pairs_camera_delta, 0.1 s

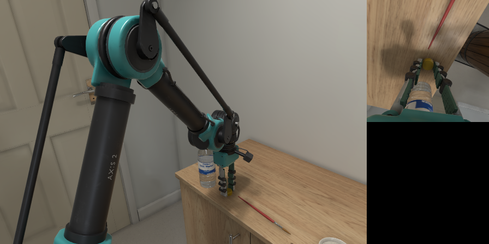R 158 236 985, 10 92 37, -71 32 -62, 30. Camera 623, -9 -92 -37

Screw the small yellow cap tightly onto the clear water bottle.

position x=+0 y=-2 z=+0 rotation rx=+0.2 ry=-0.3 rz=-0.1 grip=-29
